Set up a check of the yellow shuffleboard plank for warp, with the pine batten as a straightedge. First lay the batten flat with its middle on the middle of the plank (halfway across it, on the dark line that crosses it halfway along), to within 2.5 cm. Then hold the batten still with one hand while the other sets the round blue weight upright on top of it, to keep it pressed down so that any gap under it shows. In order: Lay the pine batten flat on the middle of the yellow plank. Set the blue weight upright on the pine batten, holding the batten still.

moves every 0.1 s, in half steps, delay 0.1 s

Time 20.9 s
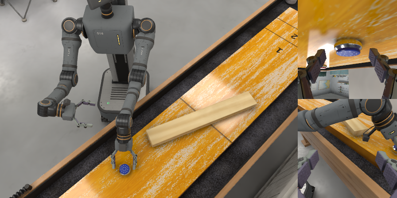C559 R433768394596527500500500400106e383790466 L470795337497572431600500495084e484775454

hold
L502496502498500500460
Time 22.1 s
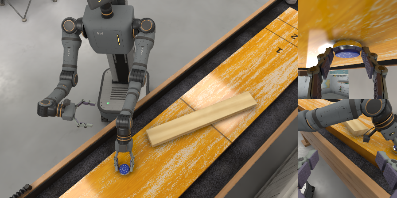C559 R433768394596527500500500400106e383790466 L470796337497572431600500495057e484775454

hold
hold
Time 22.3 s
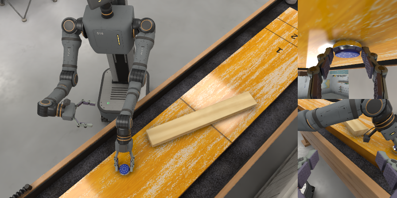C559 R433768394596527500500500400106e383790466 L470796336497572431600500495057e484775454

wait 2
R532506494500500500460 L503486507
R564516486500500500460 L506472509
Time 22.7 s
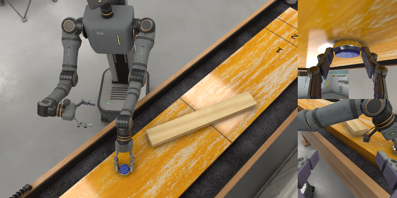C559 R433768394596527500500500400106e383790466 L470796336497572431600500495057e484774454

R596522480500498500460 L516456513500504500500
R610524479500498500460 L529450516502508500500
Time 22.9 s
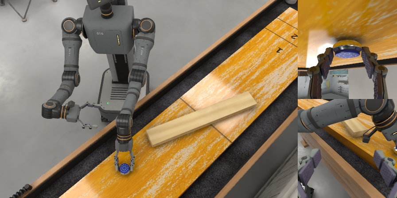C559 R440770392596527500500500400094e386790465 L471793337497572431600500495057e484775454

R618526479500498500460 L549444520504514501500
R621528477500500500460 L569444524504518501500
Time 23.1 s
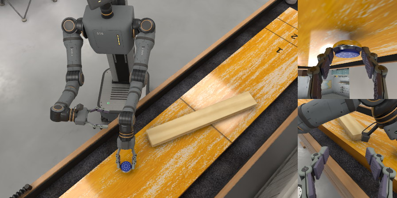C559 R450773389596527501501501400066e393788465 L474789339495573432600500492057e486775454

R621528477500500500460 L588444530504524501500
R620530479500502502460 L599448536506528501500
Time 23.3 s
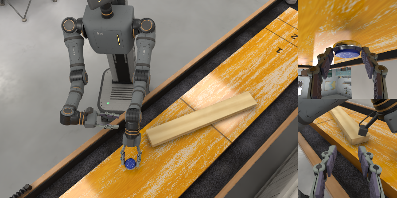C559 R461775387596527502502501400037e399786464 L481784341490574433599500486057e490774453

R620530483500502502471 L604452543506532501500
R615530486498504502500 L607456548504532501500
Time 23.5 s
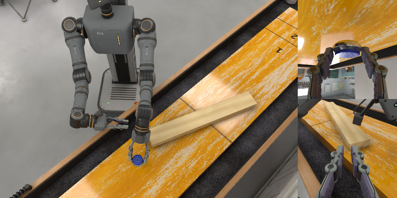C559 R473778385596527502502501400008e404782463 L490780344484575436597501477057e497774453

R602530492 L607462554502532500500
R582530496498504500500 L609468558500530500500
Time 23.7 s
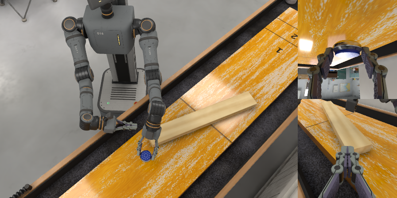C559 R483781383596527502502501400000e409777462 L500776348477576439594502467057e505774453

R557528499 L607474564500530500500
R536524501500504500500 L605476568500528500500
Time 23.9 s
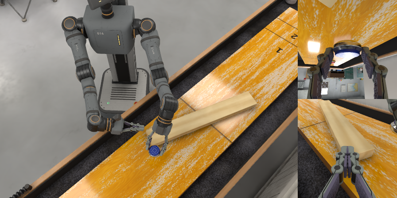C559 R491784383596527501501500400000e412771461 L510774353471576441591502458057e514773455

R516514503 L602478571500526502500
L601480575497526504500
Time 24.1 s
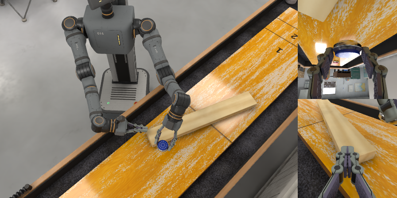C559 R494787382596527500500501400000e413767460 L520772359466576444587502450057e522773457

L600484579495526503500
L598486583495524503500
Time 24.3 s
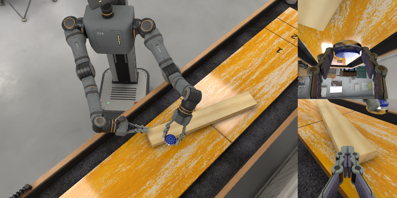C559 R495787382596527500500500400000e414766460 L529771366461575447582503443057e531773461

L595490584496524501500
L593494586496524501500
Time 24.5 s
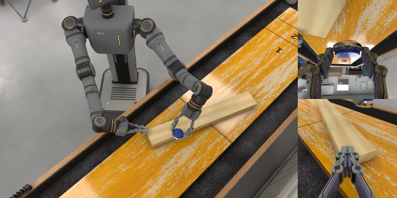C559 R495787382596527500500500400000e414766460 L538770373456574448578502437057e539772466

L593502588498524502500
L593508588498522502500
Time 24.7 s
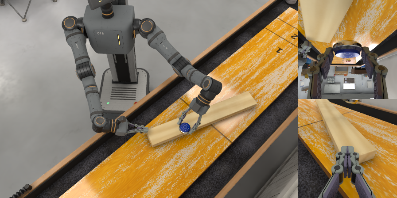C559 R495787382596527500500500400000e414766460 L547770381452573451572501431057e546771471

L589516587498520500500
L585522582498520500500
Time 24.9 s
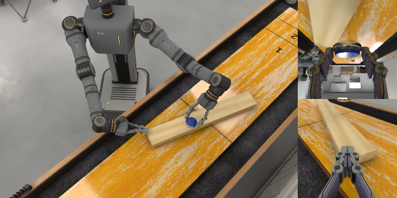C559 R495787382596527500500500400000e414766460 L555771388448572454567501426057e552770477

L575526574498518498500
L563526564498514500500
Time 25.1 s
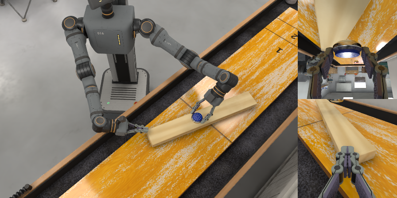C559 R495787382596527500500500400000e414766460 L563773396445572457562501422057e556769482

L545526550498510498500
L531522537
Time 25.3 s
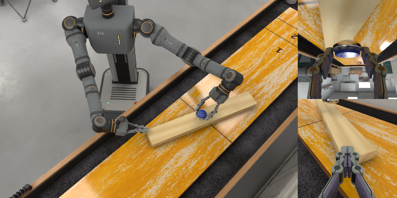C559 R495787382596527500500500400000e414766460 L569776401444572459559500419057e559768486

L516514522
L504504511500502500500
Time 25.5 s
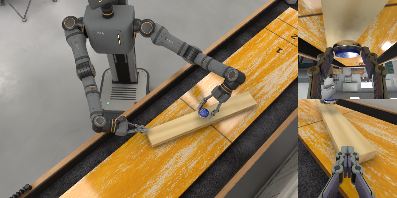C559 R495787382596527500500500400000e413766460 L572779404444572460558499418057e561767489

hold
hold
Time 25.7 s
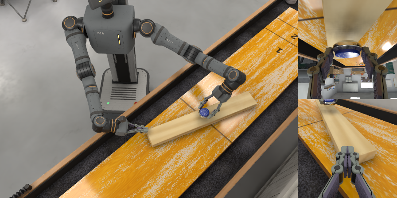C559 R495787382596527500500500400000e413766460 L572779404443572460557500418057e561767490

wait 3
L495494503
L493494503
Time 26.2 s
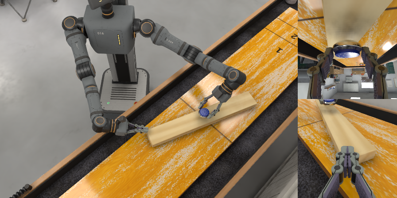C559 R495787382596527500500500400000e414766460 L572779404443572460557500418057e561767490

hold
hold
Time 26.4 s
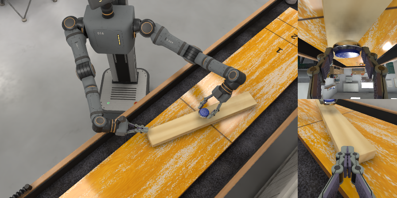C559 R495787382596527500500500400000e414766460 L572779404443572460557500418057e561767490

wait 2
R496498507
R496500507
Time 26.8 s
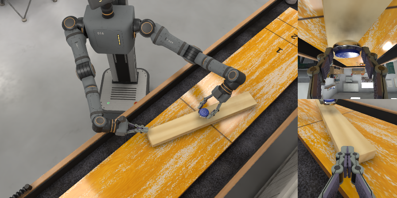C559 R495787382596527500500500400000e414766460 L572779404443572460557500418057e561767490

hold
R497500505
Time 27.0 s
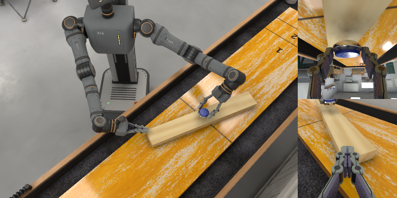C559 R495788382596527500500500400000e414766460 L572779404443572460557500418057e561767490

hold
R497498505
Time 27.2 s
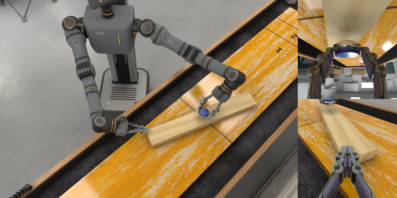C559 R495788382596527500500500400000e414766460 L572779404443572460557500418057e561767490

R496498507
R496498507
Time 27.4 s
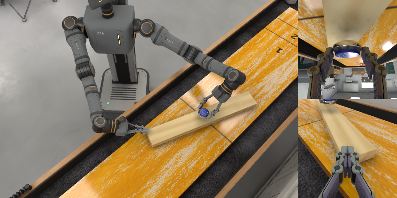C559 R495788382596527500500500400000e413765459 L572779404443572460557500418057e561767490

R496500507
hold
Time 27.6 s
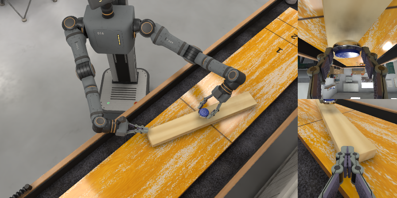C559 R495788382596527500500500400000e413765460 L572779404443572460557500418057e561767490

R496500507
hold
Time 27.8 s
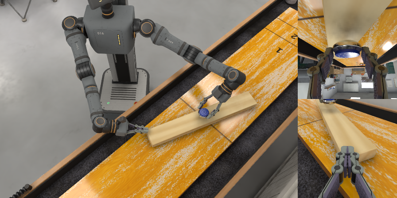C559 R495789382596527500500500400000e413765459 L572779404443572460557500418057e561767490

hold
hold
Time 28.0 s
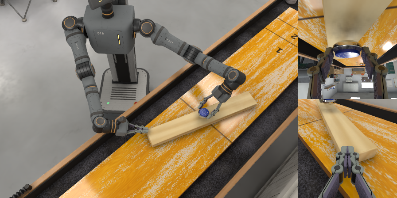C559 R495789382596527500500500400000e413765460 L572779404443572460557500418057e561767490

hold
R497498505
R497500505
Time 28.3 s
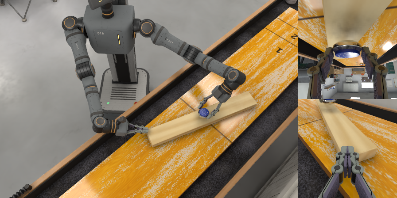C559 R495789382596527500500500400000e413765460 L572779404443572460557500418057e561767490

hold
hold
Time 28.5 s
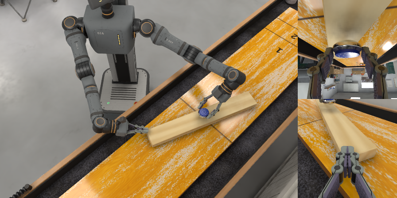C559 R495789382596527500500500400000e413764459 L572779404443572460557500418057e561767490

R496502507
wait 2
L497508504
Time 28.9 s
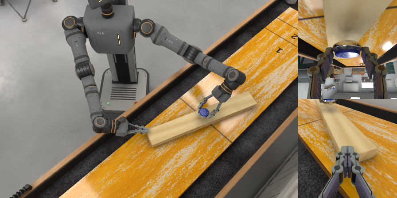C559 R495789382596527500500500400000e413763459 L572779404443572460557500418057e561767490

L499520504
L499528504
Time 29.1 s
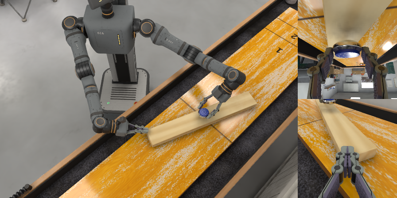C559 R495789382596527500500500400000e413764459 L572779404443572460557500418057e561768490

L499526504
R496502507500500502500 L497522504
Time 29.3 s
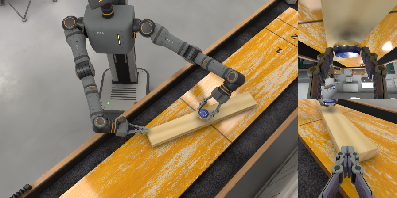C559 R495789382596527500500500400000e413764459 L572782404443572460557500418057e562769491

L498516502500500500528
L498508502
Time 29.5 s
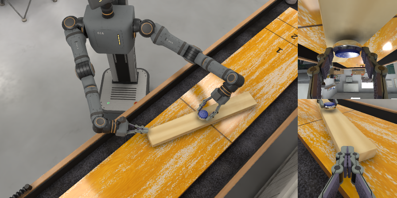C559 R495789382596527500499500400000e413764459 L572785404443572460557500418057e562769492

hold
hold
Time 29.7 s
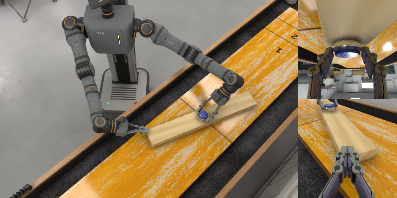C559 R495789382596527499499500400000e413765459 L572787404443572460557500418058e562770492

hold
hold
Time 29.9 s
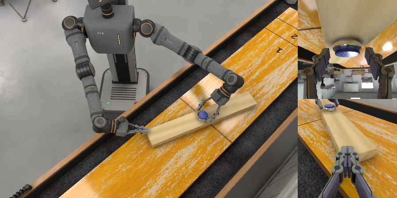C559 R495789382596527499499500400000e413765459 L572786404443572460557500418077e562770492

hold
L497498504
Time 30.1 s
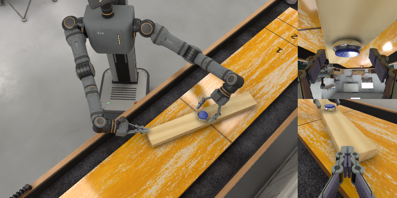C559 R495789382596527499499500400000e413765459 L572786404443572460557500418085e562770492

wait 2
R496500507 L503484507
R495500507 L510468512
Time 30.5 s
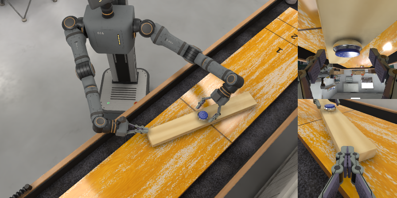C559 R495789382596527499499500400000e413765459 L572786404443572460557500418085e562770492

R493494507 L517454518
R486488507 L520448522500500500521
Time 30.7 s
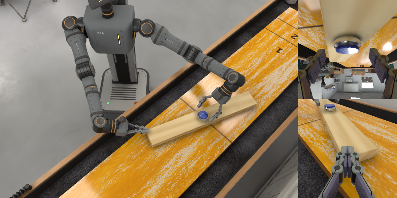C559 R495789382596527499499500400000e413765460 L573783405443572460557500418085e562769492

R478470508 L522444531
R469454510500500500540 L523444539
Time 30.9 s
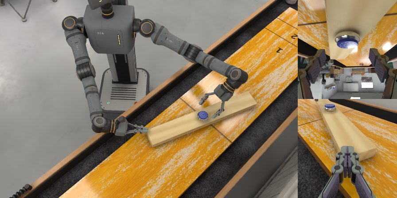C559 R494788382596528499499500400000e413767460 L576778407443572460557500418085e562767491

R465442513500500500540 L524448544
R466442516500500500540 L521454539
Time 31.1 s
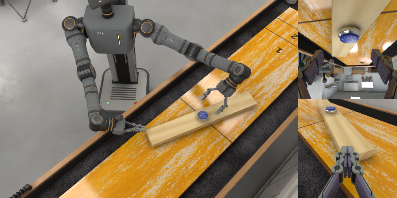C559 R491784383596528499499500400000e413772461 L578773410443572460557500418096e563764492

R477460514500500500540 L511470527
R488480508500498498540
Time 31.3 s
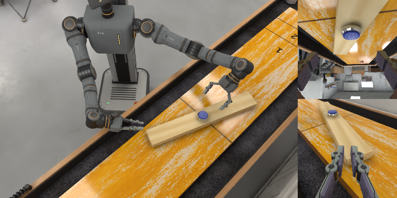C559 R488779384596528499499500400020e413775462 L580769414443572460557500418106e564762493

R497496504500498498540
R500498502500500500540
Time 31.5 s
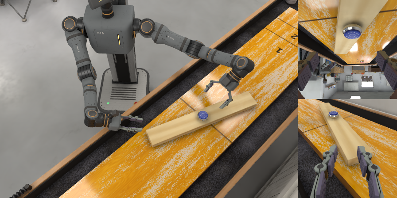C559 R487777384596528500499500400048e413776463 L580769414443572460557500418106e564761493

R499498504500500500540
R497496504500500500537
